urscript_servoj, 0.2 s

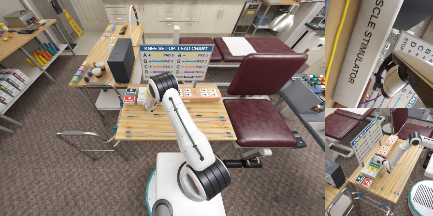R joints -28 60 95 78 -72 -82, 772 112 90, 48 -83 -29, 87 50 0, 0, tips 26 55 155, 27 80 157, 9 64 89, -14 61 79, -32 59 72. Torso joints 568. Base. Head 0 54. Camera 15 158 864, 58 0 -81, 0 -100 0
servoj([-0.4866, 1.0430, 1.6531, 1.3560, -1.2639, -1.4224])
rq_move(255)
set_thumb([0.026, 0.055, 0.155])
set_index([0.027, 0.080, 0.157])
set_middle([0.009, 0.064, 0.089])
set_ring([-0.014, 0.061, 0.079])
set_little([-0.032, 0.059, 0.072])
set_torso([0.568])
set_base([0.000, 0.000, 0.0000])
set_head([0.0012, 0.9510])

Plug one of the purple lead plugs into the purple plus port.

servoj([-0.4857, 1.0490, 1.6530, 1.3545, -1.2643, -1.4196])
rq_move(254)
set_thumb([0.029, 0.074, 0.143])
set_index([0.030, 0.062, 0.147])
set_ring([-0.015, 0.061, 0.079])
set_little([-0.031, 0.060, 0.071])
